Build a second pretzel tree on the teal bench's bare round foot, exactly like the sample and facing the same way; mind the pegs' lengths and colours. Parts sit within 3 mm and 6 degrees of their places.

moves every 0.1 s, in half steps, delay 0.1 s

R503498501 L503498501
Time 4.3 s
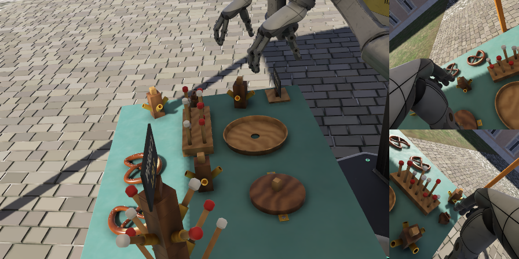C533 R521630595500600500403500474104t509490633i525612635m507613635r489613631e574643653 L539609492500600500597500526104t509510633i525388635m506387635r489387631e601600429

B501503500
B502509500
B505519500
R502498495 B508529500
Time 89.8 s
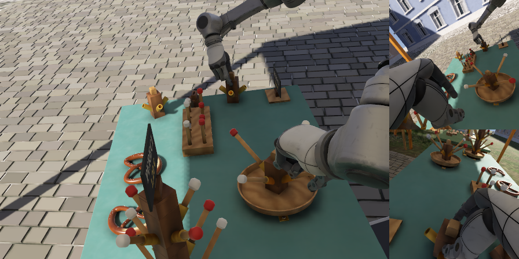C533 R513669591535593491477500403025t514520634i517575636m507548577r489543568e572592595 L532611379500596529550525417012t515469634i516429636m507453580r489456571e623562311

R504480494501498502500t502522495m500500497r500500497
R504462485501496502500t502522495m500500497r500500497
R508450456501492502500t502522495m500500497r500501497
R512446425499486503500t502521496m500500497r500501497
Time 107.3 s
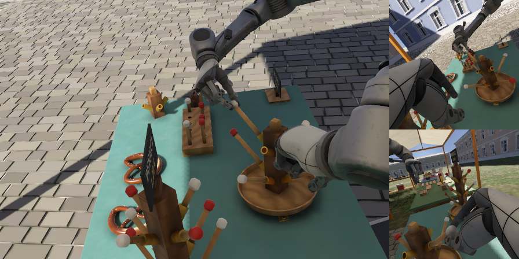C533 R508629476555562445444479420005t516537634i517567635m507548568r489547560e557596581 L532611378500596529550525417012t515469634i516429636m507453580r489456571e623561311

Rt499513496
Rt499513496
Rt499513496
Rt499513496
R505502497t499513496
R513510489t499513496
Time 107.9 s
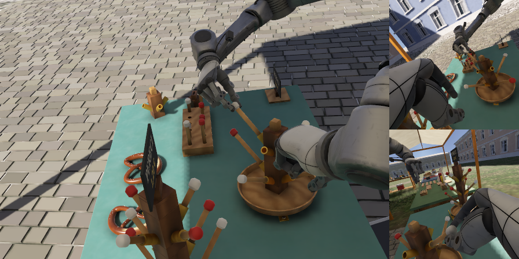C533 R509630476555562445444479420005t516537634i517567635m507548568r489547560e557596581 L532611379500596529550525417012t515469634i516429636m507453580r489456571e623561311

R517518485499500498500t499513496
R514520488496500495500t499513496
R508514494496500495500t499507498i501493498
R506506499t500501500i500499500
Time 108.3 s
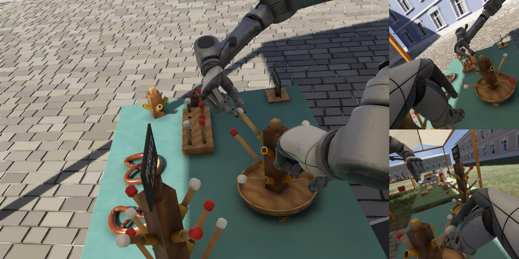C533 R511634473557560444443479420005t516537634i517567635m507548568r489547560e558599580 L532611378500596530550525417012t515469634i516429636m507453580r489456571e623561311

R504502500t500499500i500501500
hold
Rt500499500i500501500
Rt500499500i500501500
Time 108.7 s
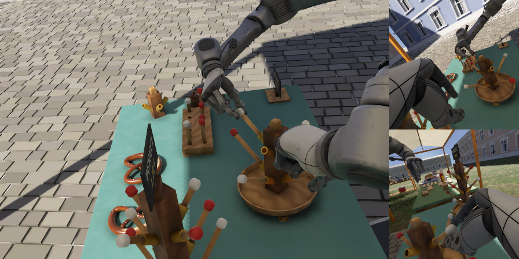C533 R512634473557560443443479420007t516535634i516569635m507548568r489547560e558600580 L532611379500596529550525417012t515469634i516429636m507453580r489456571e623561311

Rt499495500i500504500
Rt499493500i500506500m500499506r500498505
Rt499494500m500498508r500497507
Ri500502500m499499509r500497507
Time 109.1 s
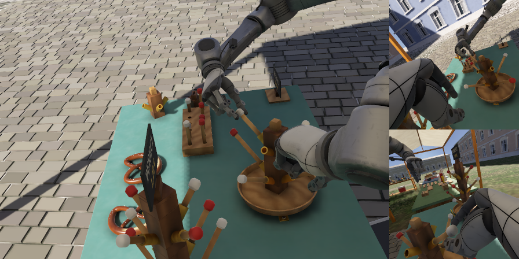C533 R512634473557560443443479420015t515530634i516574635m507547571r489545563e558600580 L532611379500596530550525417012t515469634i516429636m507453580r489456571e623561311

R497492504t500498500m499500506r500499505
R486480513m500501504r500500504
R475476530503500501500
R462482550508500507500m500500502
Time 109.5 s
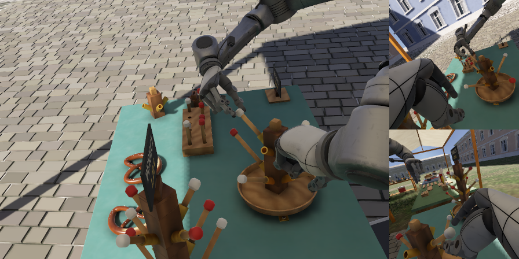C533 R510632475557560443443479420018t515527634i517575635m507547579r489544570e558599580 L532611378500596530550525417012t515469634i516429636m507453580r489456571e623561311

R452498566515498513500
R448518576524498517500
R448534581530498521500
R450544580532498524500
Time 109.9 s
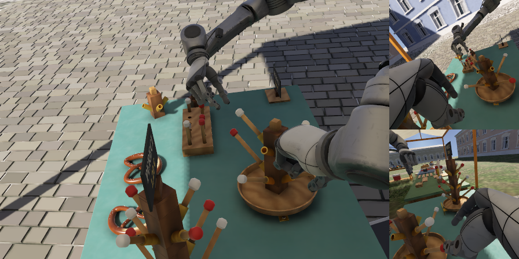C533 R499634489551571452445484418018t515527634i517575635m507546580r489544571e556593581 L532611379500596529550525417012t515469634i516429636m507453580r489456571e623561311

R453546577531498523500
R453548577531498523500
R456552570530498521500
R465554560527498518500
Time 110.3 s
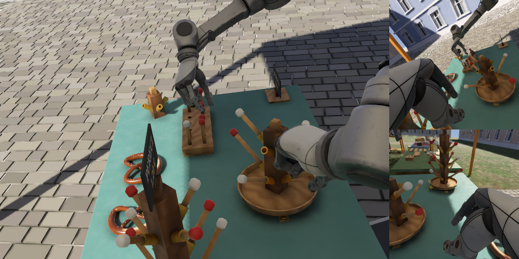C533 R490644504541585468448493415018t515527634i517575635m507546580r489544571e555588581 L532611379500596529550525417012t515469634i516429636m507453580r489456571e623561311

R475550544520498513500
R489540523511498508500
R497526508
hold
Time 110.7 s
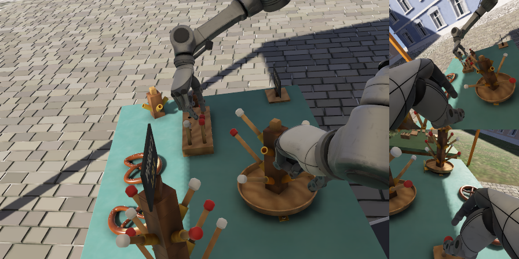C533 R484655514533592481450500413018t515527634i517575635m507546580r489544571e553588580 L532611379500596529550525417012t515469634i516429636m507453580r489456571e623561311

R502500499
R504498498
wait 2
R502512499
R503526501
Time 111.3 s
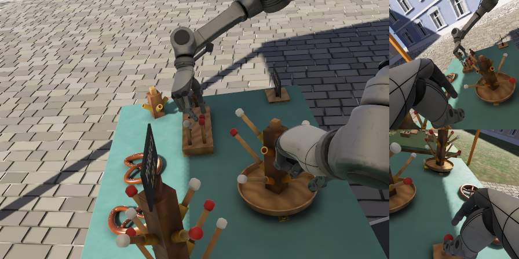C533 R483656514533593481450500413018t515527634i517575635m507546580r489544571e553589579 L532611379500596529550525417012t515469634i516429636m507453580r489456571e623561311

R504534500
R503530501
R502518499
hold
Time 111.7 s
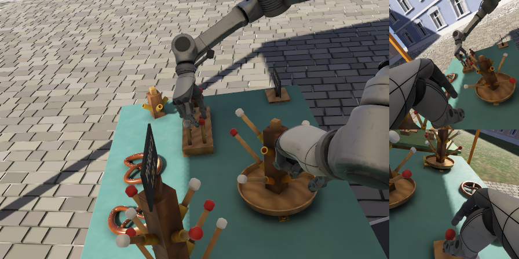C533 R484663514533593481450500413018t515527634i517575635m507546580r489544571e553593578 L532611379500596529550525417012t515469634i516429636m507453580r489456571e623561311

hold
Rt500502500
Rt501505500i500497500
R503498501
Rt501504500i500497500
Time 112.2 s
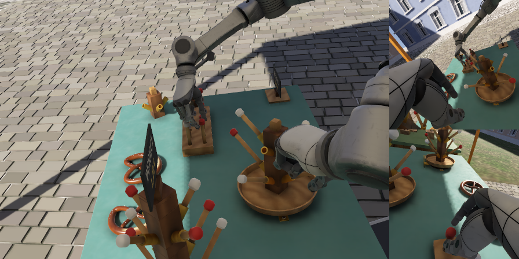C533 R483663514533593481450500413016t515529634i517575635m507546580r489544571e553593578 L532611379500596529550525417012t515469634i516429636m507453580r489456571e623561311

Rt501504500i500496500
hold
Rt501503500i500496500
Rt501503500i500496500
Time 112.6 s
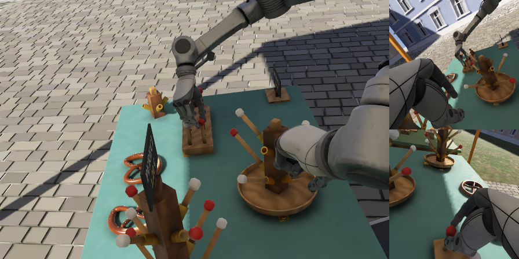C533 R484663514533593481450500413008t516534634i517570635m507546580r489544571e553593578 L532611379500596529550525417012t515469634i516429636m507453580r489456571e623561311

Rt501503500i500496500
Rt500501499i500498499
Rt501507498i501493498m500501498r500500499
Rt501512496i502489496m500500496r500500497
R502494499t501514496i502488496
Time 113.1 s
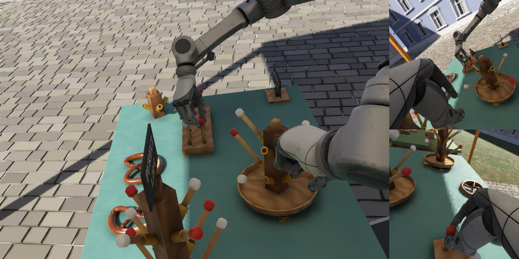C533 R484663514533593481450500413006t516535634i517568635m507547580r489544571e553593578 L532611379500596529550525417012t515469634i516429636m507453580r489456571e623561311

R504480498t501513496i501488496m500500497r500500497
R503464501t501513496m500500497r500500497
R503448501t501513496m500500497r500500497
R506438499t501513496m500500497r500500497
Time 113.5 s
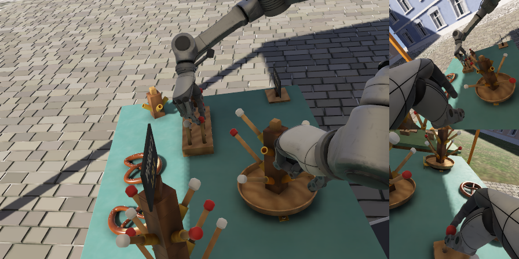C533 R484661514533593481450500414004t516536634i517567635m507547576r489544567e553591579 L532611379500596529550525417012t515469634i516429636m507453580r489456571e623561311

R528434489495496507500t501513496m500500497r500501497
R554438478488490512500t501513496m500500497r500501497
R581448469482486518500t501513496m500500497r500501497
R594454465479482521500t501513496m500500497r500501498e559498551
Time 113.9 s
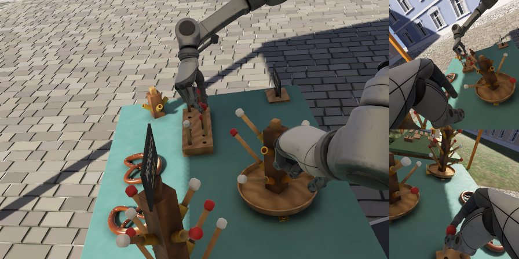C533 R488648512529593479453495412005t516536634i517567635m507547571r489545563e557584585 L532611379500596530550525417012t515469634i516429636m507453580r489456571e623561311

R601462461478482524500t501513496m500501498e561506548
R603466461479482526500t501513496m500501498r500501499
R603470461479480526500t501513496m500501499
R604468458479480526500t501513496
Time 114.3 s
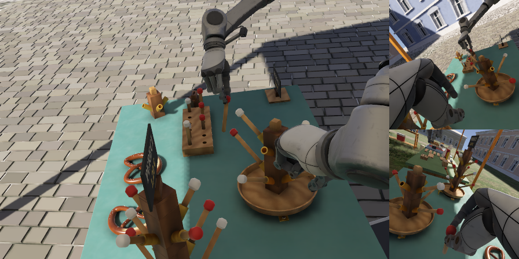C533 R505640505517594470464478409005t516536634i517567635m507548568r489546561e570583596 L532611379500596530550525417012t515469634i516429636m507453580r489456571e623561311

R604470458480480528500t501513496
R602470459480480528500t501513496
R602470459481482529500t501513496
R602470459483482528500t501513496
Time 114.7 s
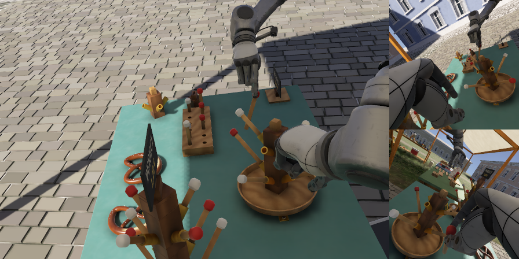C533 R528633495501591458486459410005t516536634i517567635m507548568r489546560e582583603 L532611379500596530550526417012t515469634i516429636m507453580r489456571e623561311

R602474459484482530500t500513496
R597476457485482529500t500513496
R584482457486484527500t500513496
R566490457489486523500t500513496
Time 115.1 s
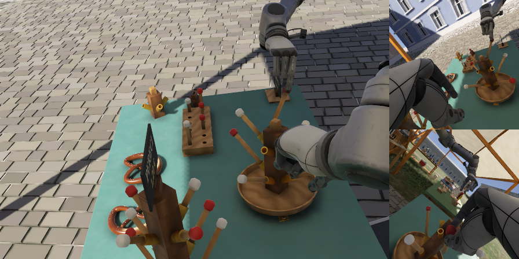C533 R547627485488585448507449414005t516536634i517567635m507548568r489546560e591587606 L532611379500596530550525417012t515469634i516429636m507453580r489456571e623562311

R536502465492492515500t500513496e498544487
R510510475496496506500t500513496
Rt500513496
R498502496t500513496
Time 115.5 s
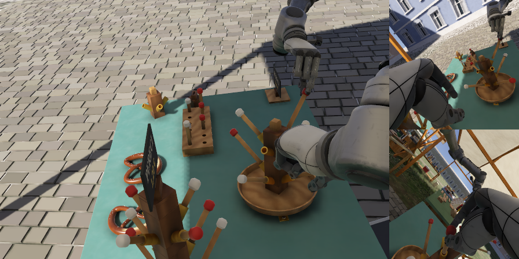C533 R555627478481580443518446418005t516536634i517567635m507548568r489546560e592594604 L532611378500596529550525417012t515469634i516429636m507453580r489456571e623561311

R503500501t500513496
Rt500513496
Rt500513496
R499500503496498502500t500513496
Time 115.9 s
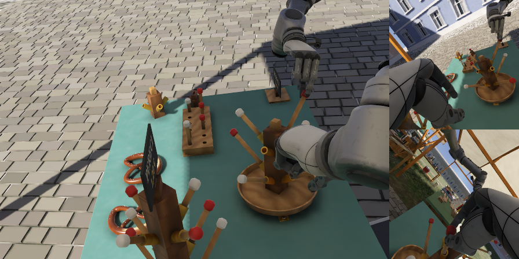C533 R555627477481580443519446418005t516536634i517567635m507548568r489546560e591594604 L532611379500596529550525417012t515469634i516429636m507453580r489456571e623561311

R497500504494496501500t500513496
R496502502t500513496
R496504497t500513496
R497506495t500513496
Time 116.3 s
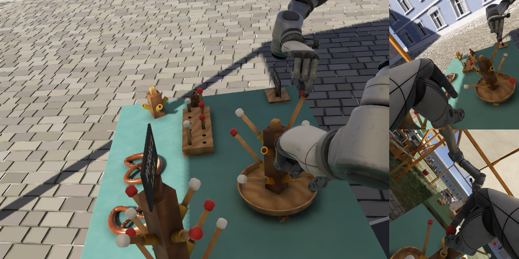C533 R554628478482578440520444420005t516536634i517567635m507548568r489546560e593598604 L532611379500596529550525417012t515469634i516429636m507453580r489456571e623561311

R497506495t500513496
R497504495t500513496
R497502495t500513496
R498502496t500513496
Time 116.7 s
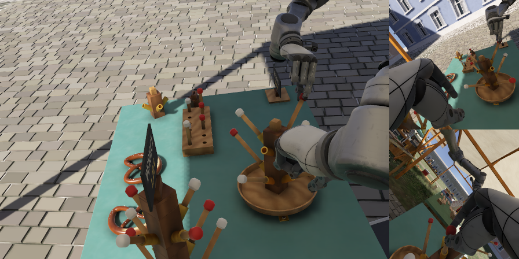C533 R553629476482578440520444420005t516536634i517567635m507548568r489546560e592599603 L532611379500596529550525417012t515469634i516429636m507453580r489456571e623561311

Rt500513496
Rt500513496
Rt500513496
R502500499t500513496
R495506494t500513496
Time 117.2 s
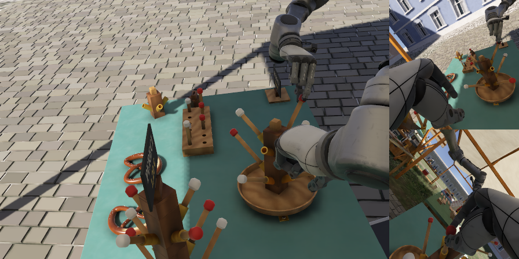C533 R553629476482578440520444420005t516536634i517567635m507548568r489546560e591600602 L532611379500596529550525417012t515469634i516429636m507453580r489456571e623561311

R489514487t499513496
R489518487497500504500t499513496
R494518492495500504500t499510497i501491498
R499510498495500504500t500503499i501497499
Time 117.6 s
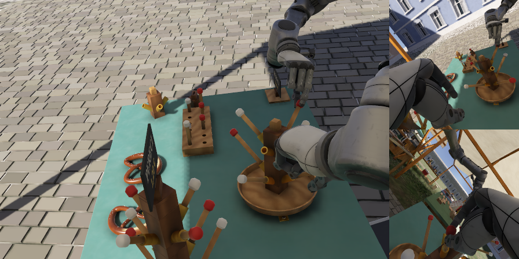C533 R551633474481577440521443421005t516536634i517567635m507548568r489546560e589603600 L532612378500596529550525417012t515469634i516429636m507453580r489456571e623561311

Rt500499500i500501500
hold
Rt500499500
Rt500499500i500501500
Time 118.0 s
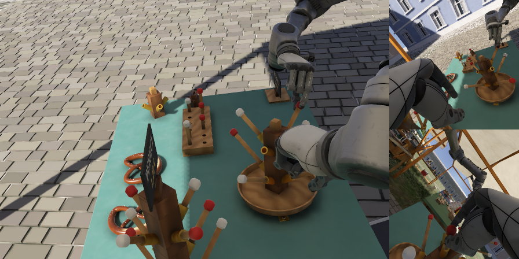C533 R551634474480576438522442421008t516535634i517569635m507548568r489546560e591606599 L532611379500596529550525417012t515469634i516429636m507453580r489456571e623561311

Rt500497500i500503500
Rt499492500i500506500m500499503r500499503
Rt499493500m500499506r500499506
Rm500500506r500499506
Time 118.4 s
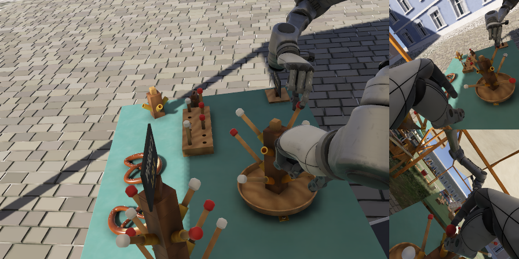C533 R551633473480576438522442421015t515529634i517573635m507548569r489546562e591606599 L532611379500596529550525417012t515469634i516429636m507453580r489456571e623561311

R503498501i500500501m500500507r500499506
R512488510m500500506r500499505
R518478523i500499500m500500502r500499504
R510476544504498503500m499500502
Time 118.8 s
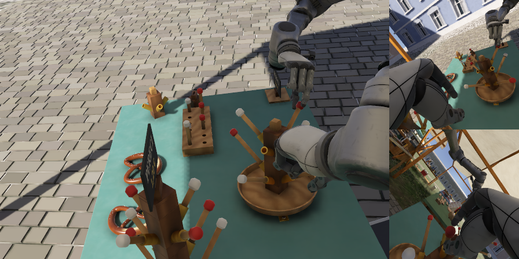C533 R552632475480576438522442421018t515527634i517575636m507547578r489544570e592606600 L531612378500596530550525417012t515469634i516429636m507453580r489456571e623561311

R492480562507498505500m499500502
R468494576512496505500m500500502
R449508583514494506500
R437514584515494508500m500500501e505474511
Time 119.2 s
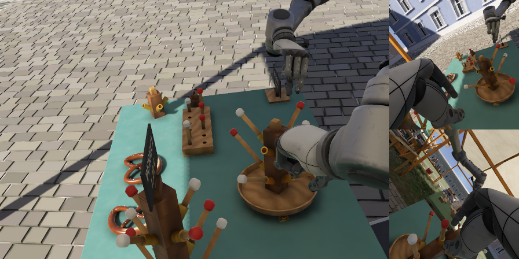C533 R548630488479579443525448419018t515527634i517574635m507547579r489544571e598597606 L532611379500596530550526417012t515469634i516429636m507453580r489456571e623561311

R434516584515494508500
R434520584515494508500
R433520582515494508500
R430520581518496509500
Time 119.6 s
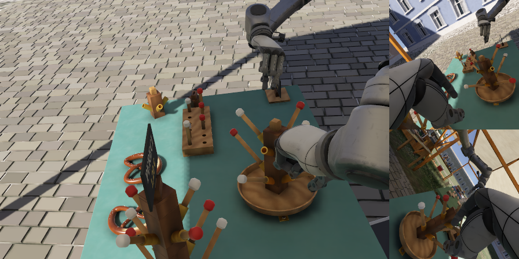C533 R535634506477583450532457415018t515527634i517574635m507547580r489544571e599592607 L532611379500596529550525417012t515469634i516429636m507453580r489456571e623561311

R430520581518496509500
R433520582517494507500
R433520582517494507500
R430520581519494506500
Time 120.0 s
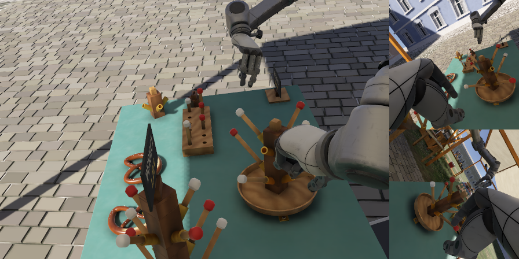C533 R520638523474587458537469413018t515527634i517574635m507547580r489544571e594589607 L532611379500596529550525417012t515469634i516429636m507453580r489456571e623561311

R432520580519494506500
R432520580517494507500
R432520580517494507500
R434520579519494506500
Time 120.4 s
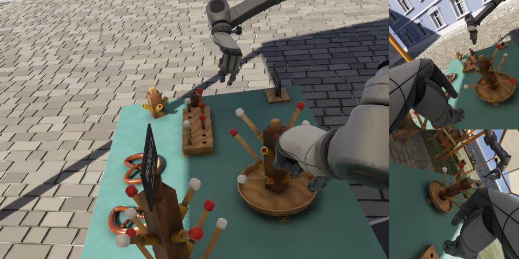C533 R506643540472590466543480412018t515527634i517574635m507547580r489544571e587588604 L532611379500596529550525417012t515469634i516429636m507453580r489456571e623561311

R436522578519494506500
R437524576519494506500
R439528572519496506500
R445530565516496505500
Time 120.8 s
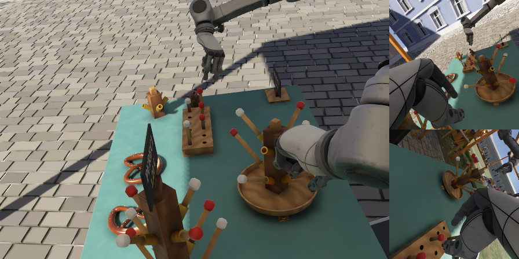C533 R492648557469592474548492412018t515527634i517574635m507547580r489544571e577590598 L532611379500596529550525417012t515469634i516429636m507453580r489456571e623561311

R453534554513496505500
R471532532
R489528514507500501500
R499516503
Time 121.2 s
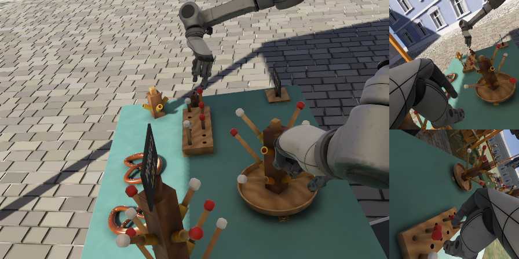C533 R484655567468592480550498413018t515527634i517574635m507547580r489544571e567593591 L531611379500596529550525417012t515469634i516429636m507453580r489456571e623561311

hold
hold
hold
hold
hold
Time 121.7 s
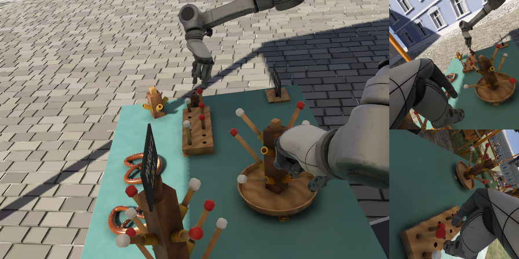C533 R484656567468593481550500413018t515527634i517574635m507547580r489544571e566593590 L532611379500596529550525417012t515469634i516429636m507453580r489456571e623561311

hold
R503496496
hold
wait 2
R503512501
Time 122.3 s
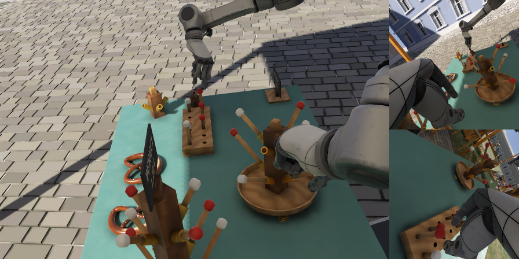C533 R484656567468593481550500413018t515527634i517574635m507547580r489544571e566593590 L532611379500596529550525417012t515469634i516429636m507453580r489456571e623561311

R504526500
R504534500
R504530500
R504516500
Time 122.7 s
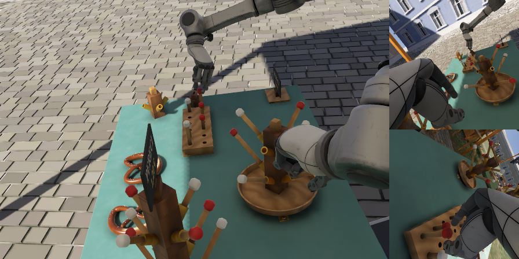C533 R484662567468593481550499413018t515527634i517574635m507547580r489544571e566596589 L532611379500596529550525417012t515469634i516429636m507453580r489456571e623561311

R504504498
hold
Rt500501500i499499500
Rt501504500i500496500
hold
Rt501503500i500495500
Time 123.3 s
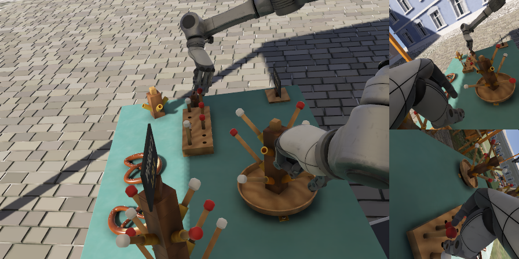C533 R484663567468593481550500413016t515528634i516574635m507547580r489544571e566597588 L532611379500596529550525417012t515469634i516429636m507453580r489456571e623561311

Rt501503500i500495500
Ri500495500
Rt500503500i500495500
Rt500503500i500495500
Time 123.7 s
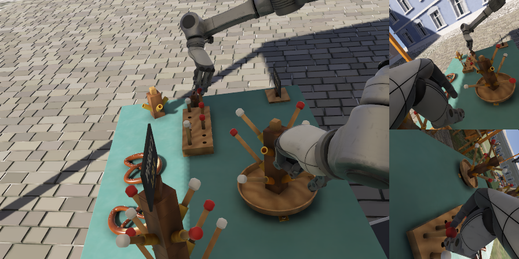C533 R484663567468593481550500413010t515532634i517568636m507547580r489544571e566597588 L532611379500596529550525417012t515469634i516429636m507453580r489456571e623561311

Rt500499500i500498499
Rt500505499i501494498m500500499r500500499
Rt501511497i502490496m500500496r500500497
Rt501515496i502488496
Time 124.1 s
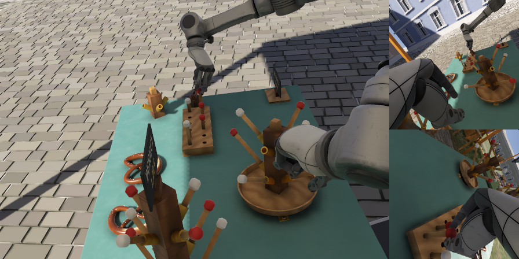C533 R484663567468593481550500413008t515532634i517564635m507547580r489544571e566597588 L532611379500596529550525417012t515469634i516429636m507453580r489456571e623561311

R504494498t501514496m500500497r500500497
R504480498t501514496i502488496m500500497r500500497
R502462499t501514496m500500497r500500497
R502446499t501514496m500500497r500500497
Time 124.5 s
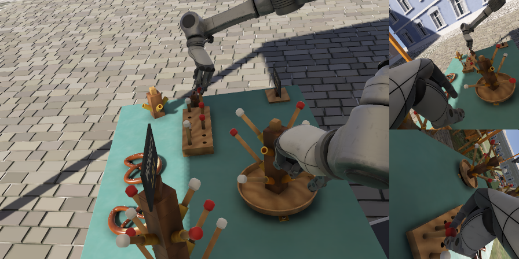C533 R484662567468593481550500413006t516533634i517564635m507548576r489544567e566596589 L532611379500596529550525417012t515469634i516429636m507453580r489456571e623561311

R503434496t501514496m500500497r500501497
R500422482502502499500t501514496m500500497r500501497
R495414462505502496500t501514496m500500497r500501497
R491418436507504492500t501514496m500500497r500501498
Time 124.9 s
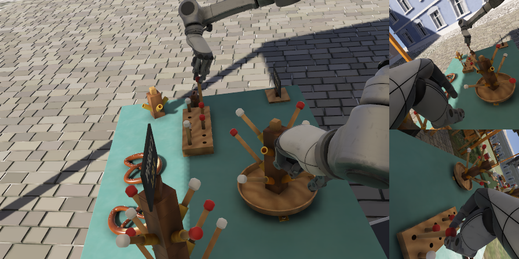C533 R484650566468593482549500413006t516533634i518564635m507548572r489545563e567589592 L532611379500596529550525417012t515469634i516429636m507453580r489456571e623561311

R489428414509506491500t501514496m500500497
R487440402511508490500
R485446396513508489500
R483452393514510488500
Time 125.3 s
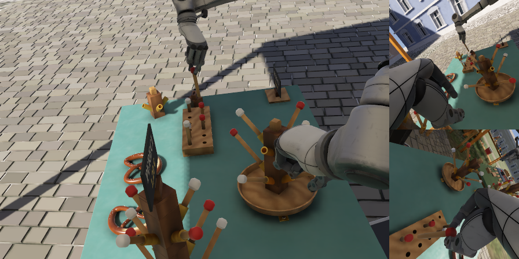C533 R481635550473596490545504411006t516533634i518564635m507548568r489546561e563582590 L532611379500596529550525417012t515469634i516429636m507453580r489456571e623561311

R485458392514510488500
R486462389513510489500
R488462388513508489500
R492464388515508490500
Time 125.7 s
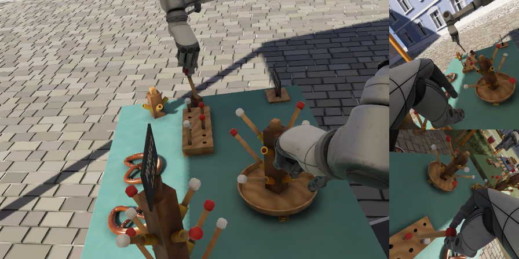C533 R478627528481598502540510409006t516533634i518564635m507548568r489546561e551578580 L532611379500596529550525417012t515469634i516429636m507453580r489456571e623561311

R496466386515510490500
R500472386515510490500
R505476386515510490500
R511480386516510492500e452494407
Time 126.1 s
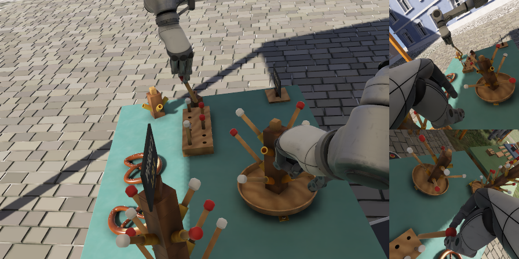C533 R476620505490598514534517408006t516533634i518564635m507548568r489546561e540574565 L532611379500596529550525417012t515469634i516429636m507453580r489456571e623561311

R518484387516510492500e460494408
R522488387516510492500
R528492388516510492500
R533496390518510491500
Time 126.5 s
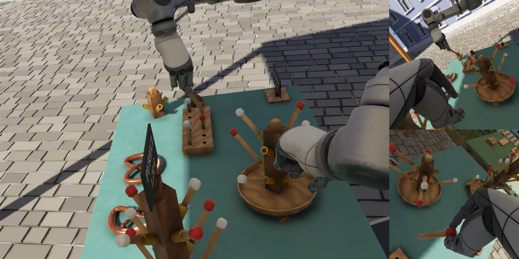C533 R479617482498596527529526408006t516533634i518564635m507548568r489546561e531572547 L532612378500596529550525417012t515469634i516429636m507453580r489456571e623561311

R538502392518510491500
R544506394516510492500
R547508397517510494500
R548510398517508494500
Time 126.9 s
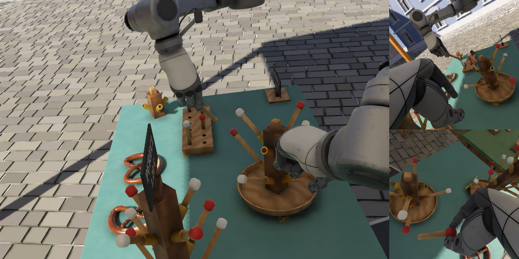C533 R486618460506592539525537410006t516533634i518564635m507548568r489546561e526570527 L532611378500596529550525417012t515469634i516429636m507453580r489456571e623561311

R549512400517508494500
R551516404515508495500
R554518409515508495500
R555524426515508495500
